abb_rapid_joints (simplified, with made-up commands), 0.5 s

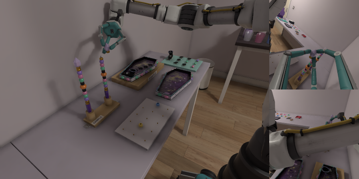R joints 81 27 -62 58 148 -97 9, 598 4 283, -50 85 -19, 86 51 1, 20, tips 0 -18 199, 14 7 199, -14 7 199. Torso joints 294. Camera 167 430 492, 47 -67 -57, -83 -56 -3
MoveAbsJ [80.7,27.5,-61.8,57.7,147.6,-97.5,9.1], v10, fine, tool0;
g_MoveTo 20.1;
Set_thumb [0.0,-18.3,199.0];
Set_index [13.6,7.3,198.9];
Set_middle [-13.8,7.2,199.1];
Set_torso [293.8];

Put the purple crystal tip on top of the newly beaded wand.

MoveAbsJ [70.5,34.9,-53.1,75.7,145.0,-79.0,14.2], v150, fine, tool0;
g_MoveTo 4.8;
Set_thumb [0.0,-9.1,196.4];
Set_index [6.6,0.3,195.9];
Set_middle [-6.8,1.2,196.1];
